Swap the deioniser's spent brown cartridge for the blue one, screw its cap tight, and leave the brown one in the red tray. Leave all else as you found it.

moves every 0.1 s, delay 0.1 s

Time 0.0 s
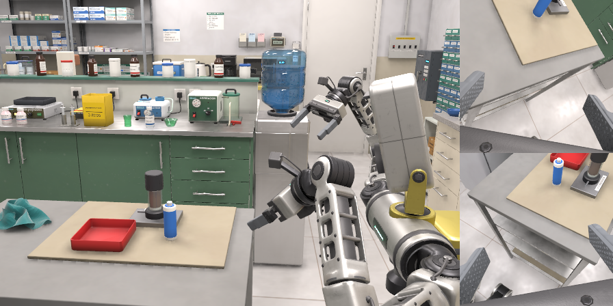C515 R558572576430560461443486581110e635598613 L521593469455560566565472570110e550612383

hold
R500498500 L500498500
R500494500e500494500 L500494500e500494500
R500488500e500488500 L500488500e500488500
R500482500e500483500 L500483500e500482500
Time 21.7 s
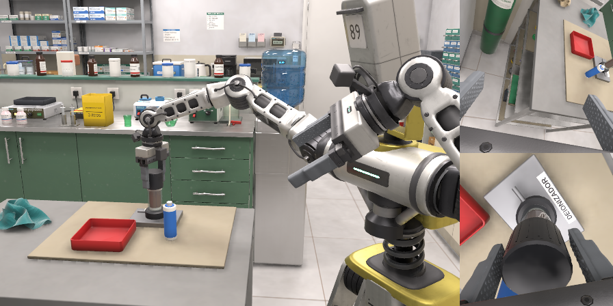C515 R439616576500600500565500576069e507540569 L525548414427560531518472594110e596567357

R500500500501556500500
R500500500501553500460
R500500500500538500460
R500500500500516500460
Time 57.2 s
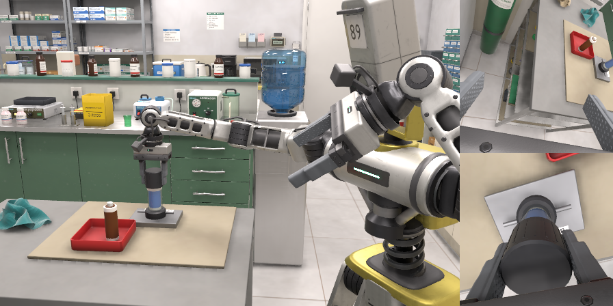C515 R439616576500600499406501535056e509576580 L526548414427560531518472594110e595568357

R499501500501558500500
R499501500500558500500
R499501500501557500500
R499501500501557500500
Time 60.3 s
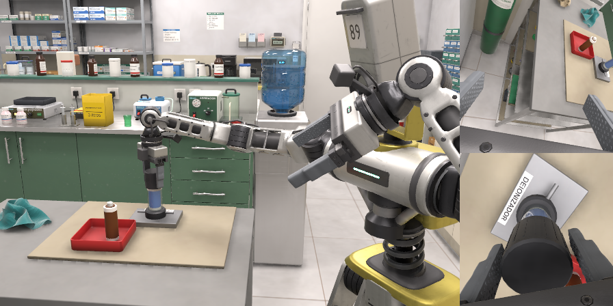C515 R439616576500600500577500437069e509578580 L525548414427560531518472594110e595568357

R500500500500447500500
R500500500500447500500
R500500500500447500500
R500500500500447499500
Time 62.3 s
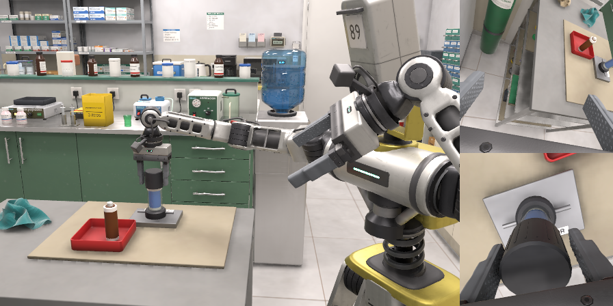C515 R439616576500600500400500498069e509577580 L525548414427560531518472594110e595568357

R500500500500450500460
R500500500501465500460
R499500500500485500460
R499500500500516500490
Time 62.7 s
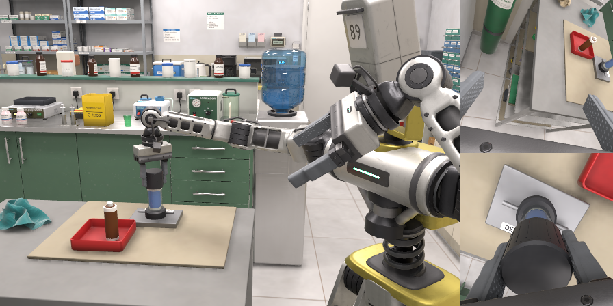C515 R439616576500600500419500442056e509577581 L526548414427560531518472594110e595568357

R499500500500542500490
R499500500500555500490
R499500500500559500500
R499500500500559500500
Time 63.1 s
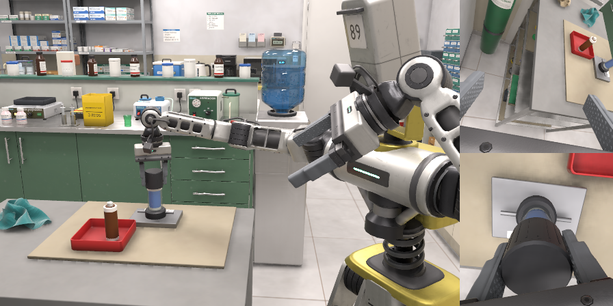C515 R439616576500600500400500496056e509577580 L526548414427560531518472594110e595568357

R499500500500559500500
R499500500500559500500
R499500500500558500500
R499500500500558500500
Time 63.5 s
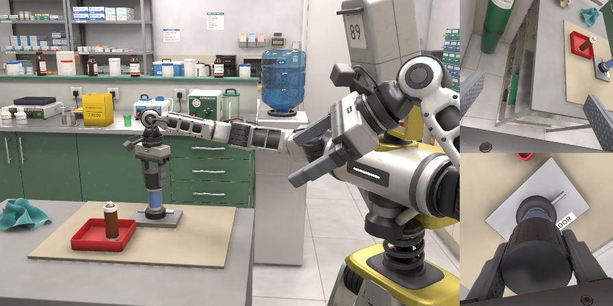C515 R439617576500600500430500571056e509577580 L526548414427560531518472594110e595568357

R499500500500559501500
R499500500500559501500
R499500500500558500500
R499500500500558500500
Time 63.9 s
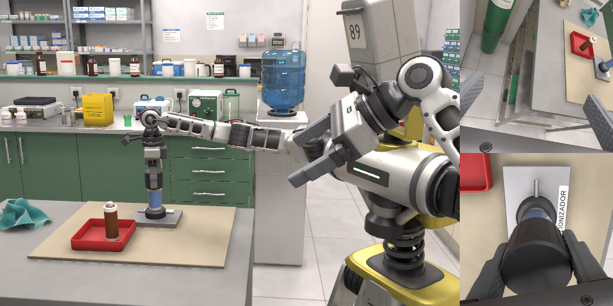C515 R439617576500600500506500600056e509578580 L525548414427560531518472594110e595568357

R499500500500558501500
R499500500500558501500
R499500500500558500500
R499500500501557500500
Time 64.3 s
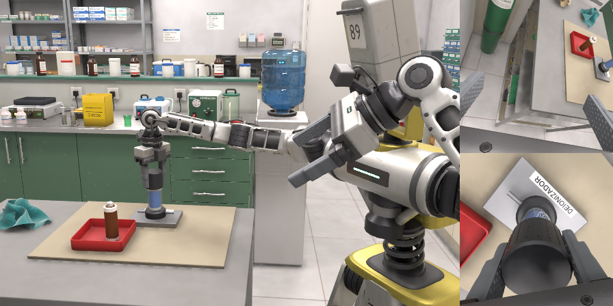C515 R439617576500600499578500562056e509578580 L525548414427560531518472594110e595568357

R499500500501557501500
R499500500501558501500
R499500500501558500500
R499500500501557500500
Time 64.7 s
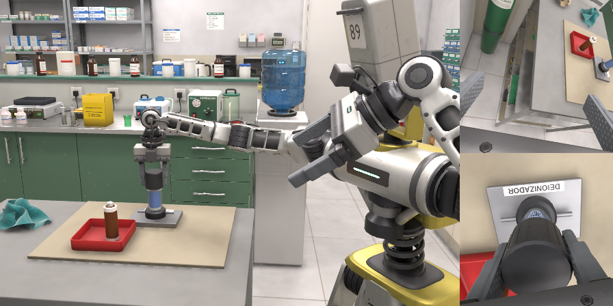C515 R439617576500600499599500483056e509579580 L525548414427560531518472594110e595568357

R499500500501557500500
R499500500501557500500
R499500500501553500500
R499500500501534500500
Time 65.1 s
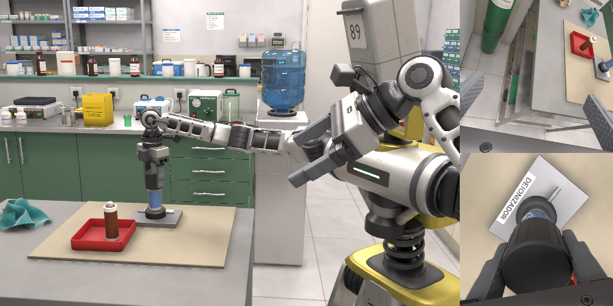C515 R439617576500600499554499416056e509580580 L526548414427560531518472594110e595568357

R499500500501513500500
hold
hold
R500500500500500500500
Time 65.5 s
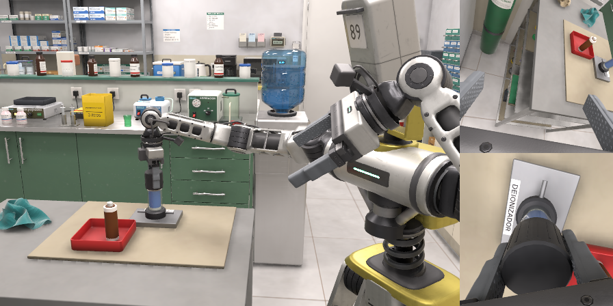C515 R439617576500600499535499406056e509580580 L525548414427560531518472594110e595568357

hold
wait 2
R499500500501476500513
R499500500501454500500
R499500500500444500500
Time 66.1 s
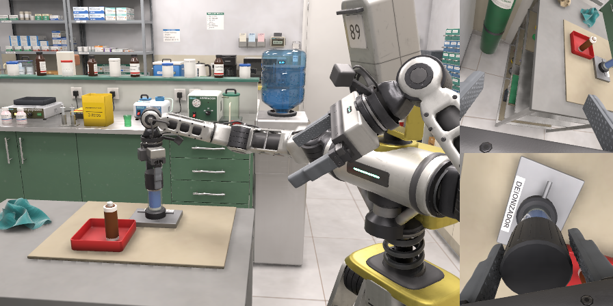C515 R439617576500600500563500423069e509579580 L525548414427560531518472594110e595568357

R500500500500444500500
R500500500500444500500
R500500500500443500500
R500500500500443500500
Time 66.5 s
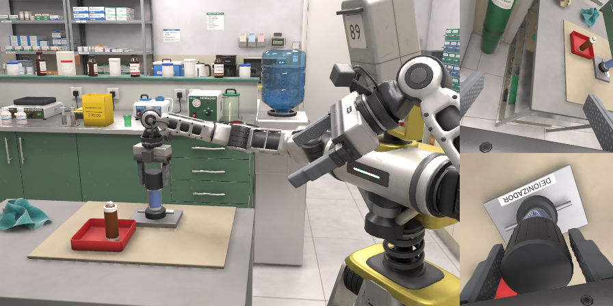C515 R439617576500600500600500494069e509579580 L525548414427560531518472594110e595568357

R500500500501444500500
R500500500501444500500
R500500500500444499500
R500500500500444499500
